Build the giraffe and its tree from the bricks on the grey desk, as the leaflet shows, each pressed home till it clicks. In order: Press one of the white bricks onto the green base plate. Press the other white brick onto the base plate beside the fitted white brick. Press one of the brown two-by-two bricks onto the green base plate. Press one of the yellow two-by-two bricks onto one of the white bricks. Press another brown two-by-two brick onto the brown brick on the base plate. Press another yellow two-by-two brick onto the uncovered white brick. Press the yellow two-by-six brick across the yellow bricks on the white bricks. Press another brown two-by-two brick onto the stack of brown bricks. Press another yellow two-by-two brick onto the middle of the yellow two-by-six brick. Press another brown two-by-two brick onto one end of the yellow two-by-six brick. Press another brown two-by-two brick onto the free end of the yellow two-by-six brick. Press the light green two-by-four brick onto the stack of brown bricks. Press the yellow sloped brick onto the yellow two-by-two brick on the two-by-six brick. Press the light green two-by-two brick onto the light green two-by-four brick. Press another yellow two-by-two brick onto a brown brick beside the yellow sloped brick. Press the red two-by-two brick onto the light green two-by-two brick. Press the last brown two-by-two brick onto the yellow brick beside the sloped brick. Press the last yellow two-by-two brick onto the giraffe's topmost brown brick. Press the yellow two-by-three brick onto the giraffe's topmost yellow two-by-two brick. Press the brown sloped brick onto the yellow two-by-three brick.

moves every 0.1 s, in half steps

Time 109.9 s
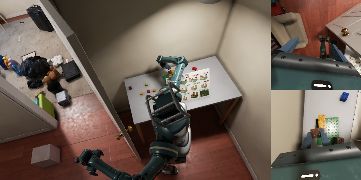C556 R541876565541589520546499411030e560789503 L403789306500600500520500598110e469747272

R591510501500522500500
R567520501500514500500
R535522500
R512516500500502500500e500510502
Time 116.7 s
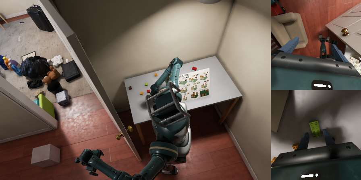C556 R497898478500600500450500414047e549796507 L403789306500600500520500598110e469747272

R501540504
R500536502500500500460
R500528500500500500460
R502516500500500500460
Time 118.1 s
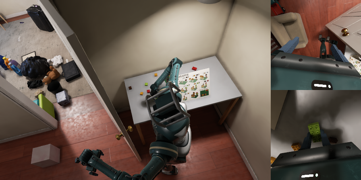C556 R496898483500600500455500411030e549796507 L403789306500600500520500598110e469748272

R482436584500472500500e552480482
R487448599500470500500e543488483
R497458605500468500500
R508464607500464500500
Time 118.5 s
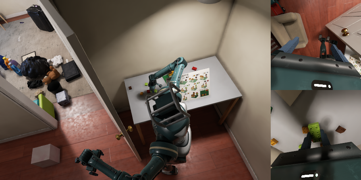C556 R494887503500600500476500403030e558793504 L403789306500600500520500598110e469748272

R525470606500464500500
R542474602500464500500e533492483
R559478593500464500500
R576482582500462500500
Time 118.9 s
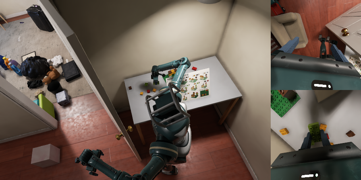C556 R503882524499600499501499400030e564791501 L403789306500600500520500598110e469748272

R590486568500464500500
R598492555500466500500e546486469
R607498540500468500500e548492466
R607504528500470500500e546496465
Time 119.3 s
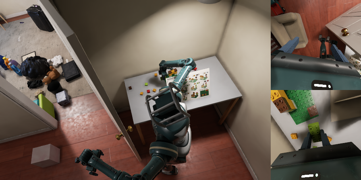C556 R524881535499600499524499403030e574788494 L403789306500600500520500598110e469748272

R595514516500476500500
R574522506500482500500
R540524501
R514518500
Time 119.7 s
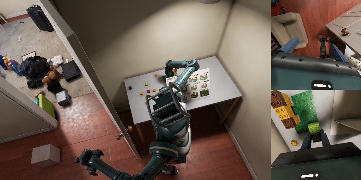C556 R537885536499600499534499406030e579787490 L403789306500600500520500598110e469747272

R500510500
R498506500
R500504500
hold
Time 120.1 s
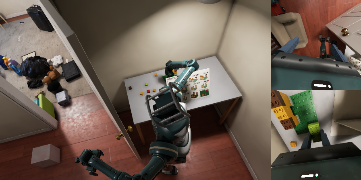C556 R537886536499600499534499406030e579788490 L403789306500600500520500598110e469747272

R500502500
hold
hold
hold
R498506500
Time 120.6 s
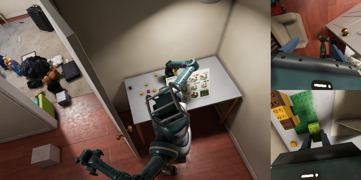C556 R537886536499600499534499406030e579788490 L403789306500600500520500598110e469747272

R496512501500498498500
R498514502
R500512500
R500508500
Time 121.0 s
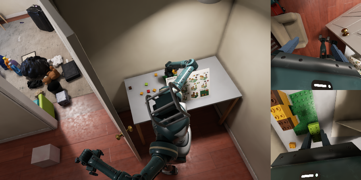C556 R536889536500600499535499406030e577789492 L403789306500600500520500598110e469747272

R498506500
R500504500
R500504500
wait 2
R500512500
R500518500
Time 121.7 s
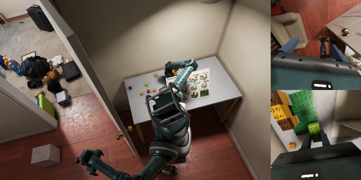C556 R536889536500600499535499406030e577789492 L403789306500600500520500598110e469747272

R500522500
R500524500
R500526500
R500524500
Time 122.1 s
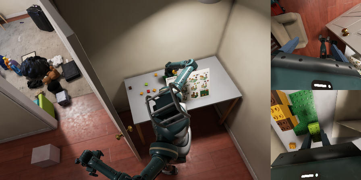C556 R536890536500600500535500406030e576789493 L403789305500600500520500598110e469747272

R500514500
R500502500498500500517
R500500500e505504497
hold
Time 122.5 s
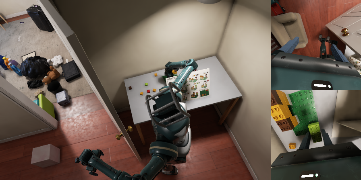C556 R536890537500600499535499406043e577789492 L403789306500600500520500598110e469747272

hold
hold
hold
R500484500
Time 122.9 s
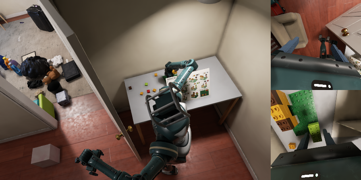C556 R536890536500600499535499406047e577789492 L403789306500600500520500598110e469747272

R494468499500496500500
R475458490500480500500
R454460482500460500500
R439472476500446500500e491498507
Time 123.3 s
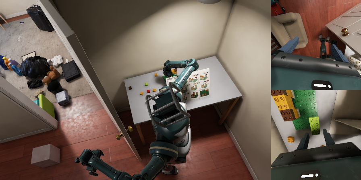C556 R531882534500600499547499412047e578787491 L403789306500600500520500598110e469747272

R431486474500440500500e483506515
R429496474500440500500e476510520
R431498474500440500500e474508522
R435502475500440500500
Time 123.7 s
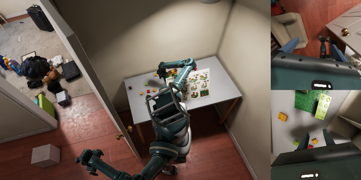C556 R517881529500600500580500440047e574788495 L403789306500600500520500598110e469748272

R435500475500440500500
R439502476498440500500
R439502478498440500500
R439504478500442500500
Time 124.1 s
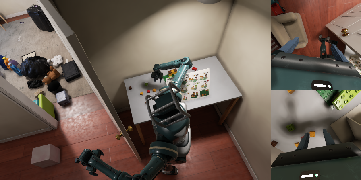C556 R505881524500600499598499479047e566790500 L403789306500600500520500598110e469747272

R439506478500442500500
R441506476500440500500e462518520
R441506478500440500500e460520520
R439508478500440502500e456518519
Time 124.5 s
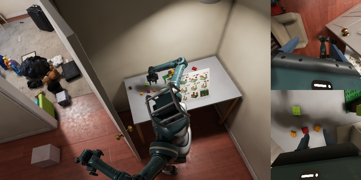C556 R492882519501600500597499522047e558793504 L403789306500600500520500598110e469748272

R439510478500440502500e454516519
R439512476500440500500
R437510475500442500500
R435514475500442500500
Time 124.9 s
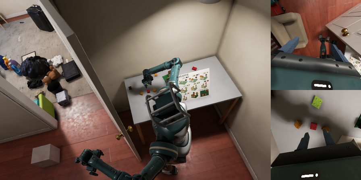C556 R479884514500600500579500561047e547797508 L403789306500600500520500598110e469748272

R433518475500440500500
R431524474500440500500
R433530475500442500500
R447540479500452500500
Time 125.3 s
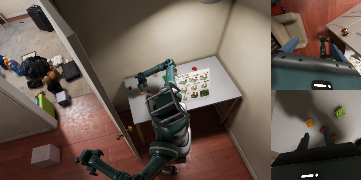C556 R465889508500600500547500588047e534801510 L403789306500600500520500598110e469748272

R464544486500466502500
R483536493500484502500
R494524499
R500514500500500500500
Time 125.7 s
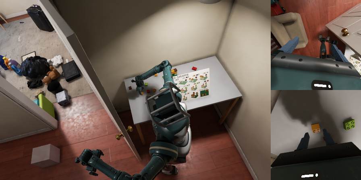C556 R460896506500600500532501595047e527805510 L403789306500600500520500598110e469748272

hold
hold
hold
R504516501
R504532499502498500500
